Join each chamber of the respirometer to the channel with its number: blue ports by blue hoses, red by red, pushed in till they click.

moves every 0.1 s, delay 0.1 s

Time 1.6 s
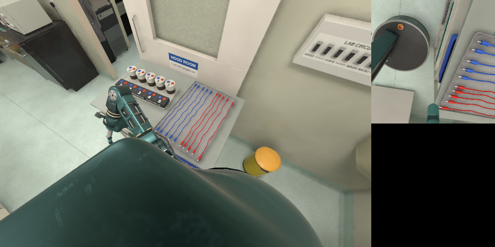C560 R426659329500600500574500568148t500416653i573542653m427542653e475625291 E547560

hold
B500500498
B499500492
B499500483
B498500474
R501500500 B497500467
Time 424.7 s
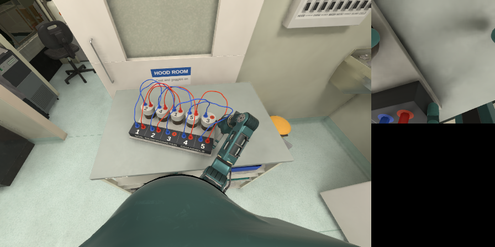C554 R550669348492600501536504407141t500425653i570540653m430540652e523637282 E492554

R477492506
R477491506
R477491507m480512489
R476491507
R476491507
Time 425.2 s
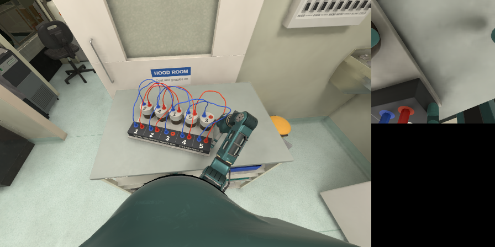C554 R548668348491600501536505407142t500424653i570540653m430541652e522637282 E492554

R477492507501501505500
hold
hold
hold
R483494505m481511490
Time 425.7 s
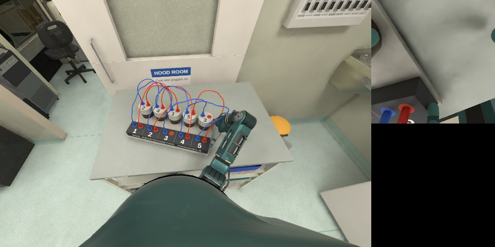C554 R546667349489599501535505407142t500424653i570540653m429541652e522637282 E492554

hold
hold
Rm483510490
hold
Rm484509491
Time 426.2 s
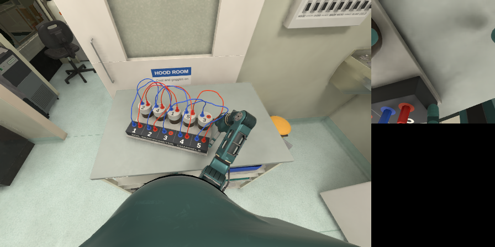C554 R545667349488599501535505407145t500423653i570540653m427542652e523637283 E492554

Rm485509492
Rm486508493
R489496504m487507493
R494499501501501500500t500485495
R498503497500502498500m490506494
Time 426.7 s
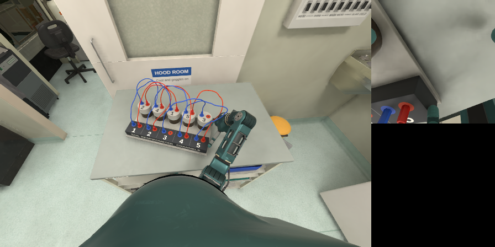C554 R545667349488599501535506406147t500421652i570540653m425543651e523637283 E492554

R500509497500502498500t500488496m493504496
R500514498500502498500t500493497m497502498
R498515500t500497499m501500501
R495510501t500502501m504498502
R493505502t500504502m506497503
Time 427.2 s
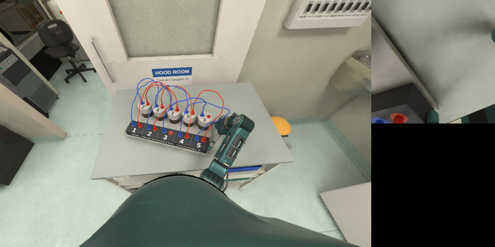C554 R547672348492600502533504406148t500408648i570540653m418547647e523639280 E492554

R491501502t500504502m507496503
R490500502500500501500t500505502m507496503
R488499502m506497502
R488499502t500504502m504498502
R489498503t500502501m502499501
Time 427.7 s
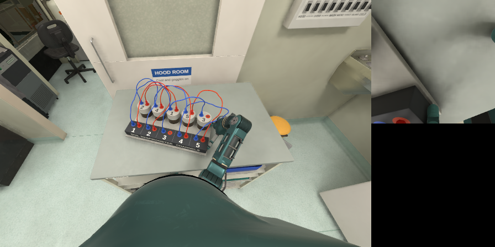C554 R544672348491600502533505406146t500418652i570540653m430540652e520640280 E492554

R489498504500500501500t500501500
R488498504
R488497505
R487497505t500496498m497502499
R487496505t500494498m496503499
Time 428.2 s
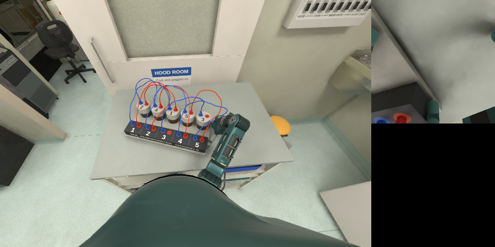C554 R542672349491600501534504406139t500423654i570540653m434538654e520640280 E492554

R486496505501502502500t500493498m494503499
R485495505t500491498m493504498
R485495505t500490497m492505496
R484495506t500489497m490506496
R483494506t500488496m488507495
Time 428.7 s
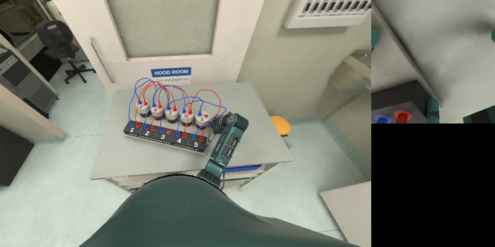C554 R541671349491600502534505406137t500424654i570540653m436537655e518640280 E492554

R483494506501501503500t500487496m487508495
R483494506t500486495m485509494
R483494507t500485495m483510493
R482493507501502503500t500484494m482510492
R481492507t500483494m481511492
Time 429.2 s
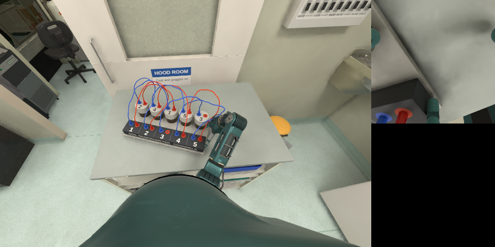C554 R539670349491600501534504406136t500425654i570540653m437536655e518640280 E492554

R481492507t500482494m479512491
R481492507501502504500t500481493m478513490
R481492507t500480492m477513489
R480492507t500479492m476514489
R480492508t500479492m475515488
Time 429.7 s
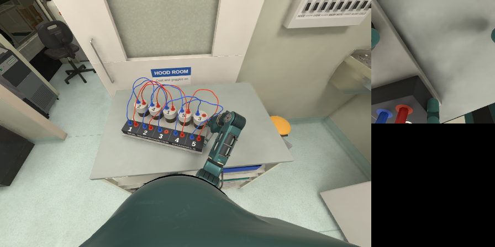C554 R537669350490600501534505406136t500424653i570540653m437537655e517640281 E492554

R479492508m474515487
R479491508501502504500m473516486
R478491507m472516485
R478491507t500480492m472516485
R479492507m472516484
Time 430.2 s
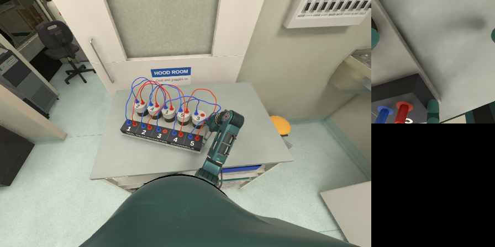C554 R535668350490600501535504406138t500424653i570540653m435538654e516640281 E492554

Rm471517484
Rm471517483
hold
Rm472516483
hold
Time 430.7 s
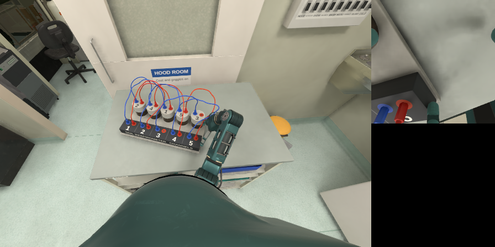C554 R534667350490599501535504406143t500423653i570540653m430541652e516640282 E492554

Rt500482493
hold
Rm477513486
Rt500484494
R487495506501503503500m480511488
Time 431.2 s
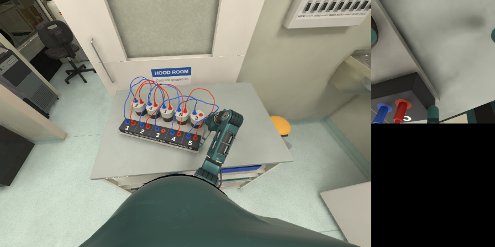C554 R534667351489599502535505406148t500420652i570540653m424544650e517640282 E492554

Rm483510489
R488497505t500487495m484509490
R494499503500503500500m485508491
R500503502500503499500t500488496m487508492
R501508501500503498500m490506494
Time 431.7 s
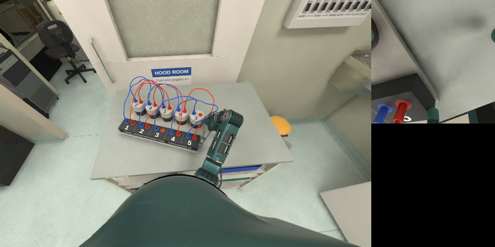C554 R534667351489599502534505406148t500417651i570540653m421546648e517640282 E492554

R501513501500502498500t500494499m496502498
R498514501t500498500m501499501
R496511501t500502502m506497504
R493505502t500503502m508495505
R491501502500501500500t500503501m510494505
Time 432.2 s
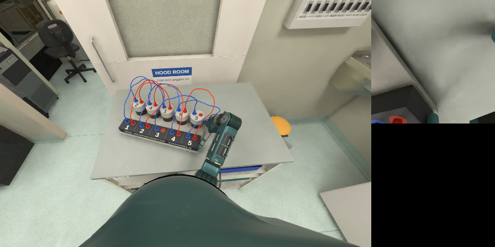C554 R536673351492600502532504405148t500411650i570540653m417548647e517641280 E492554

R490499502500501501500t500503501m510494505
R489499503t500503501m508495504
R489498503t500502501m506496503
R488498502500499501500t500503500m504498501
R488498502t500503500
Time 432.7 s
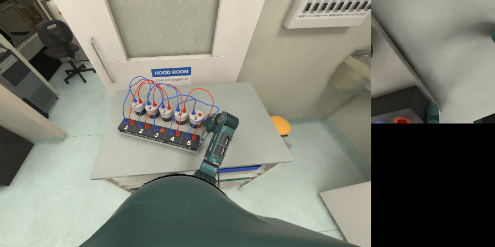C554 R533672352492600502530505405146t500417652i570540653m431540653e515641280 E492554

R488498502
R488497503
R488497504500500502500m496502498
R487496505t500495499m494503498
R487495505m493504497
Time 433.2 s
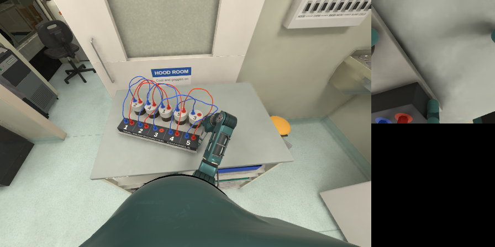C554 R531671352491600502532504405137t500424653i570540653m436537654e514641280 E492554

R487495505t500492498m491505497
R486495505t500491497m490506496
R485494505501501502500t500489497m488507496
R484494505t500488496m487508495
R483494505501501503500t500487496m486508495
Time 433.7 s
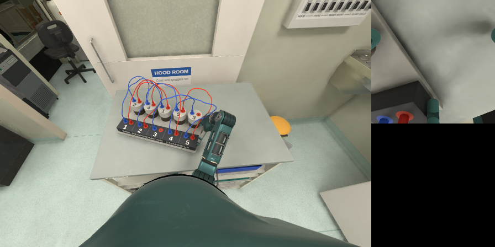C554 R530671352491600501532504405136t500425654i570540653m437537654e514641281 E492554

R483493505t500486495m484509494
R482493506t500485495m483510493
R481493506t500484495m482511493
R481493506t500483494m481511492
R480492506502501504500t500482494m480512492
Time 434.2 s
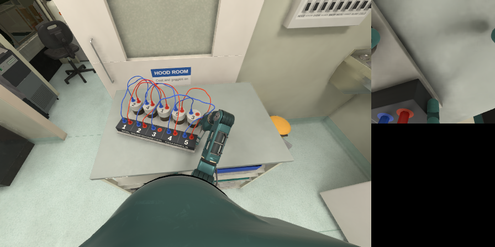C554 R528670352491600501532504405136t500425654i570540653m436537654e513641281 E492554

R480492506t500481493m479512490
R480492507t500480493m478513490
R479491507t500480493m477513489
R479491507501500504500t500479492m476514488
R478491507
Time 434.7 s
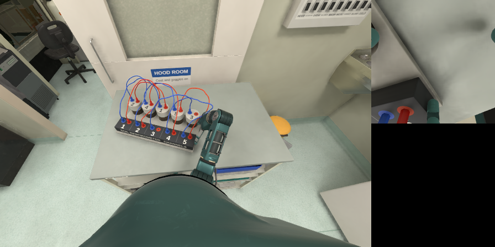C554 R526668353491600501532504405139t500423654i570540653m435538654e512641282 E492554

R478491507m476514487
R477491507m476514487
R477491507502501504500t500479491m476514486
R478492507m476514486
hold
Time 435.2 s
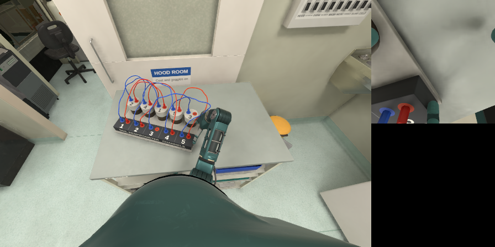C554 R524667353490600501532504405141t500423653i570540653m432539653e511641282 E492554

Rm476514486
hold
Rt500481492
hold
Rm479512488
